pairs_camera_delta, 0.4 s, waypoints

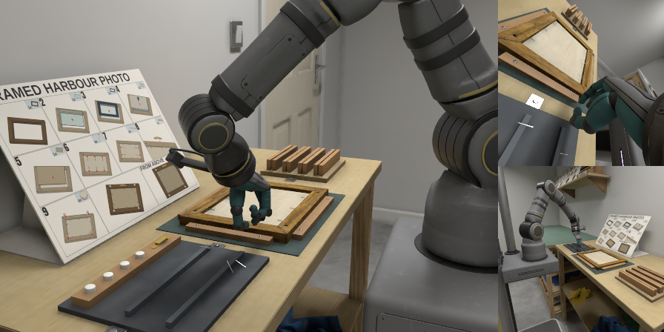R 3 100 781, 0 96 28, 65 -21 73, 3, tips 15 28 91, 15 52 92, 5 37 62. Base. Camera 352, 0 -96 -27

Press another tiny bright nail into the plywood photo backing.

position x=-20 y=+35 z=-70 rotation rx=-0.6 ry=-16.0 rz=-4.6 grip=-1 thumb thumb_x=+0 thumb_y=+0 thumb_z=+0 index index_x=+0 index_y=+0 index_z=+0 middle middle_x=+0 middle_y=+0 middle_z=+0 | base forward=+0 left=+0 turn_left=+0.0
